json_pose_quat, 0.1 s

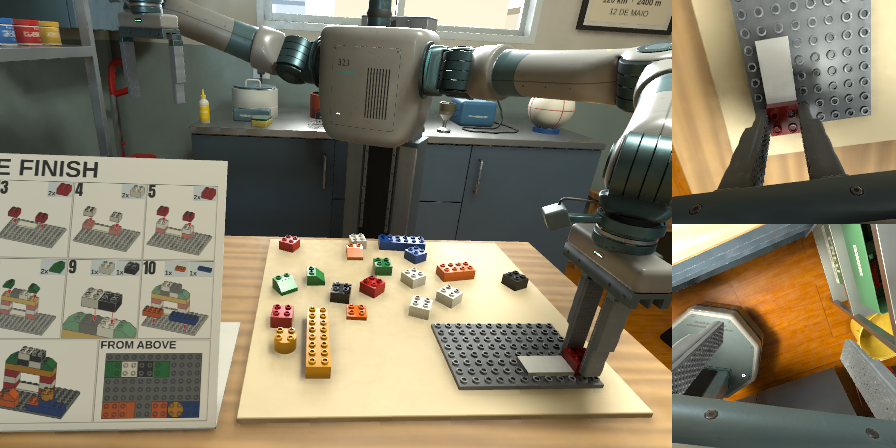R 482 -360 271, 0 0 -100, 0 -100 0, 128. L 644 554 35, 0 0 -100, -87 -50 0, 30. Base. Camera 1198 437 399, -84 -38 -39, -44 90 5
{"right": {"position": [0.482, -0.360, 0.271], "rotation": [0.001, -1.000, 0.000, 0.000], "gripper": 0.128}, "left": {"position": [0.644, 0.554, 0.035], "rotation": [0.001, -0.865, 0.501, 0.000], "gripper": 0.030}, "base": [0.000, 0.000, 0.000]}

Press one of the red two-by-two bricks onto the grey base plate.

{"right": {"position": [0.484, -0.359, 0.271], "rotation": [0.000, -1.000, 0.000, 0.000]}, "left": {"position": [0.644, 0.554, 0.037], "rotation": [0.000, -0.865, 0.501, 0.001], "gripper": 0.018}}
